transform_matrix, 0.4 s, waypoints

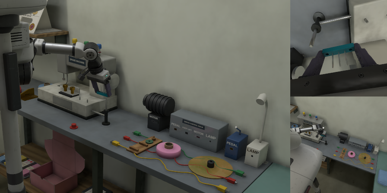R 747 67 142, 35 0 -94, -1 100 0, 71. Base. Camera -464 -1099 708, 75 57 -33, 61 -79 5
matrix: -0.935 -0.014 0.354 0.747 -0.015 1.000 0.001 0.067 -0.354 -0.004 -0.935 0.142; gripper: 0.071
base: 0.000 0.000 0.000

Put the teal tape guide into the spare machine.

matrix: -0.935 0.003 0.354 0.726 0.002 1.000 -0.005 0.155 -0.354 -0.004 -0.935 0.143; gripper: 0.065
